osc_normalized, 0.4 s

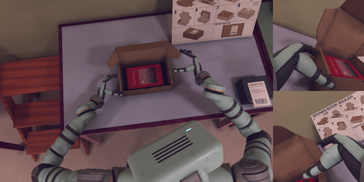R 564 -83 168, 38 87 -31, 92 -40 1, 81, tips 13 -10 103, 18 88 105, 3 90 105. L 498 187 73, 28 -90 -34, -96 -29 0, 81, tips 13 10 103, 18 -89 104, 4 -90 105. Base. Camera 135 84 1084, 31 2 -95, -3 -100 -3

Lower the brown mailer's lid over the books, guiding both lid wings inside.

[0.080, -0.033, 0.045, -0.191, -0.207, 0.233, -0.64, 0.001, 0.093, 0.006, -0.001, -0.055, 0.012, 0.000, -0.039, 0.000, 0.073, 0.295, 0.369, 0.084, 0.006, -0.004, -0.63, 0.001, -0.051, 0.002, 0.000, 0.044, 0.003, 0.000, 0.055, 0.000, 0.000, 0.000, 0.000]
